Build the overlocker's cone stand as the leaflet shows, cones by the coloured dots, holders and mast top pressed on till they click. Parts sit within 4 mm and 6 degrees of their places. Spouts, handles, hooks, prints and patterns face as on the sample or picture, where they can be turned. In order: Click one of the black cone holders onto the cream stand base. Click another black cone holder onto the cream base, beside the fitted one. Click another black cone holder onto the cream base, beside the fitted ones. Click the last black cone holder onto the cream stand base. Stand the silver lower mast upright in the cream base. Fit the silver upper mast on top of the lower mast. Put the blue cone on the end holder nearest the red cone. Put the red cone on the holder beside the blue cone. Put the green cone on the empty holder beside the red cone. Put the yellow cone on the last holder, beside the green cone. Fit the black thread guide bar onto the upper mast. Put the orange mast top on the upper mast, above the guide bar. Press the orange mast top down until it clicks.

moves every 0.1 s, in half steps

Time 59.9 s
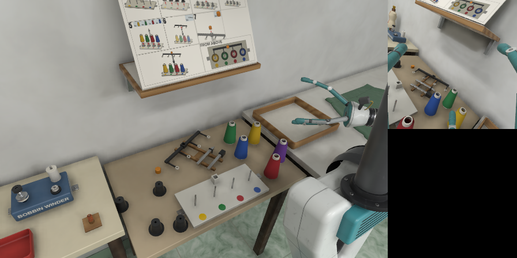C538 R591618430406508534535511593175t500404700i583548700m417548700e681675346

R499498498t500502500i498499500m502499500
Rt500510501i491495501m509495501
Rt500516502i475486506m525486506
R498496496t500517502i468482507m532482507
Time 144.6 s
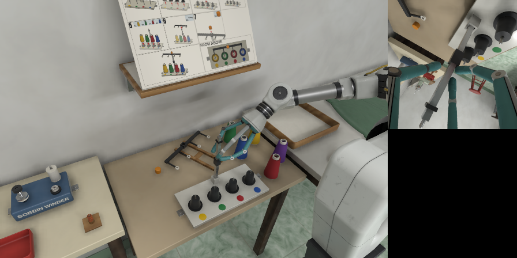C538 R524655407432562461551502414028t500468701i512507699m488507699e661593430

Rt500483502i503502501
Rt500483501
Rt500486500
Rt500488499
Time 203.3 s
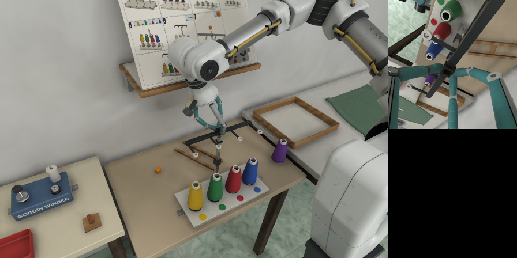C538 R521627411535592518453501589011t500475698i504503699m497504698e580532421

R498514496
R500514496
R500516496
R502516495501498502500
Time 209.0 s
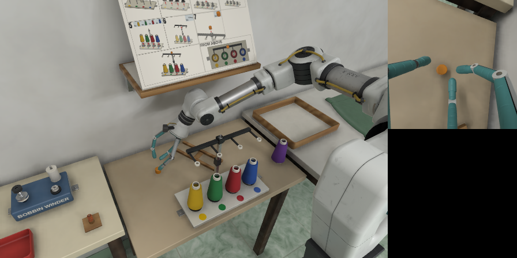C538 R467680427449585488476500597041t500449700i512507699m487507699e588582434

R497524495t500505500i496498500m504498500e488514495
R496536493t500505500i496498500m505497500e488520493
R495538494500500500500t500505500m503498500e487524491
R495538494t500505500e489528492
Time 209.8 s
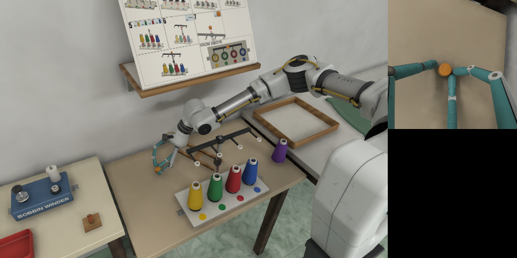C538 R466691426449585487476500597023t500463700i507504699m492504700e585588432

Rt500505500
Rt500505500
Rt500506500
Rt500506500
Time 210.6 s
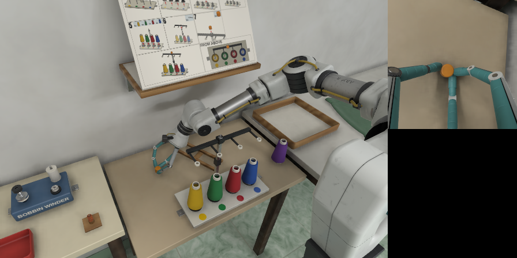C538 R465691426449585487476500597015t500472700i506504699m495504699e585588432

Rt500513496
R501492497t500514497
R501482497i490491495m511491495
R504462496496500502500t500513497
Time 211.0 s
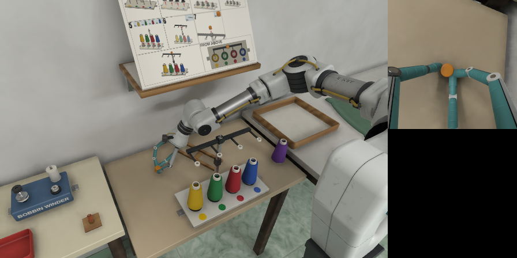C538 R466691426449585487476500597011t500473699i502503698m497503699e586588432

R511442495491502504500i490490495
R527418496480506510500e561470524
R544400494470510517500m510490494e591470531
R560388491466512526500e625476532
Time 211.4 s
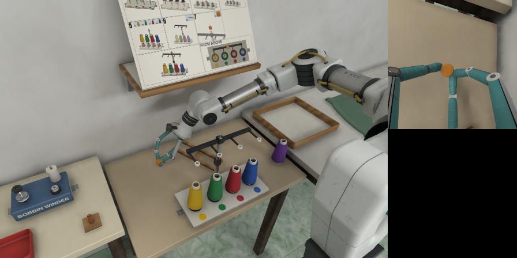C538 R469678425444581481479508597011t500473699i502503698m497503699e595583436

R568386489470514530500i491489494
R573390491485514538500
R576396487500512540500m509489495
R581398478513506536500
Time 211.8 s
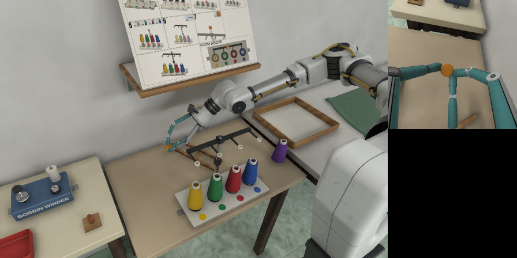C538 R480658424427565478484515598011t500472699i502503698m497502698e620581440

R582396473521500525500
R583396466523494506500
R583398461521486488500
R583402459517480471500i492489495m508489495
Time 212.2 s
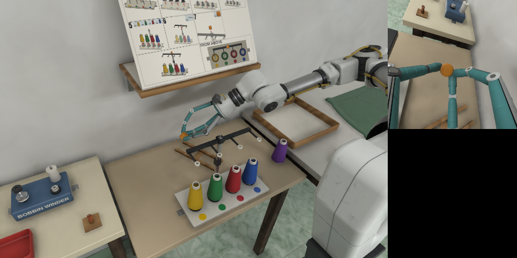C538 R495640420423561484482502598011t500472699i502503698m497502699e640578439

R584412458515474462500
R587424459511470459500
R586436462508466458500
R580454467505466464500
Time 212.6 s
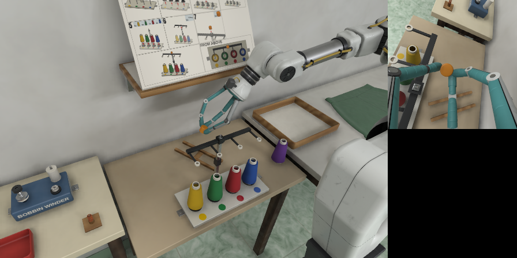C538 R511627414440578480467499594011t500472699i502502698m497502698e644556437

R567470474503470470500e504454489
R545490482500478478500e502474495
R523500489i493489495m507489495
R508506494501494493500
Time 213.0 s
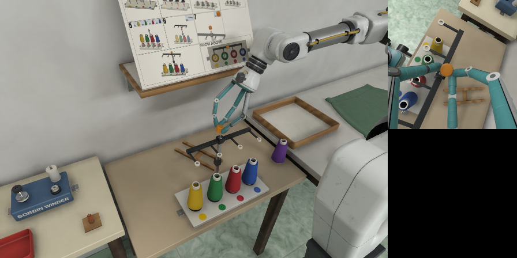C538 R522625411455585473454504589011t500472699i502502698m497502698e645550435

hold
Rt500514496m506489496
hold
Ri494489495
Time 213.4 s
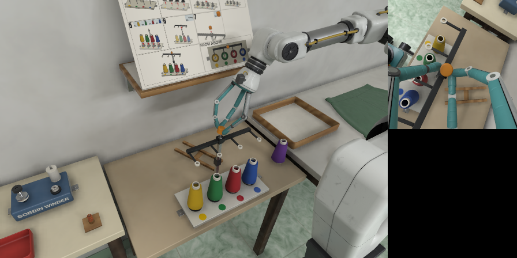C538 R522626411456586473453504588011t500472699i502502698m497501698e644549435

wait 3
R498498496
hold
hold
R496500497501500493500
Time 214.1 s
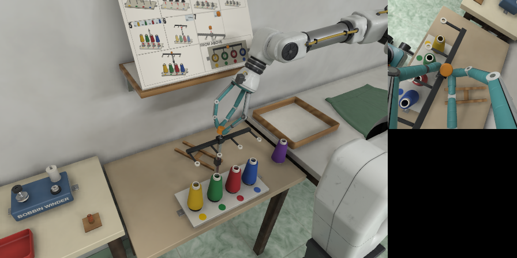C538 R522626411457586473453504588011t500471699i502501698m497501698e644549435

R495502498505500487500
R492502497506502481500
R494502496508502480500
R496500497506502486500
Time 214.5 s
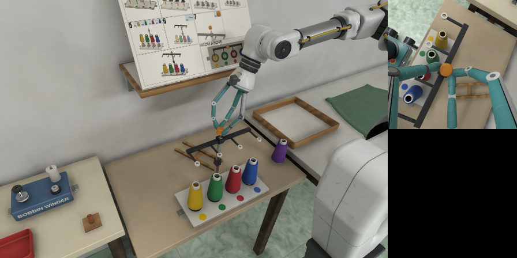C538 R522627411465591476454506589011t500471699i502501698m497501698e637546436

hold
hold
hold
hold
R498498496501500493500i495489496m506490496
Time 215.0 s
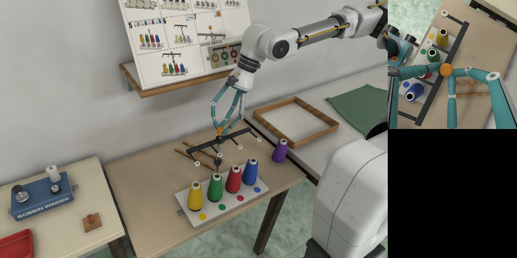C538 R522627411467592477455506589011t500471699i502501698m497501698e635545436

R498500496503500487500
R498502496502500486500
R498506496502500490500
R498506496502500495500
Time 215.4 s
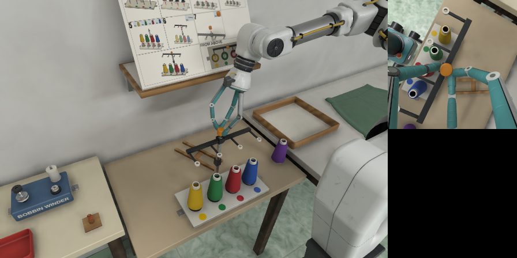C538 R522628411473594478455508589011t500471699i503501698m497501698e631543436

R498508496
R498510496
R499512498500498500500
R499510498500496500500
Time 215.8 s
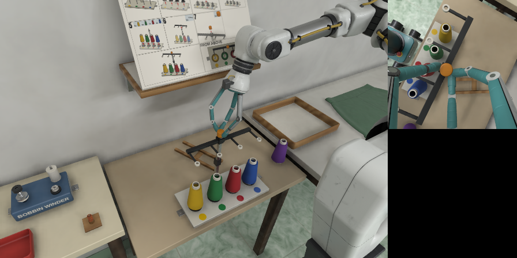C538 R522630411474594479455508589011t500471699i503501698m497501698e630544436

R499508498
R498506496500496500500
hold
R499500498
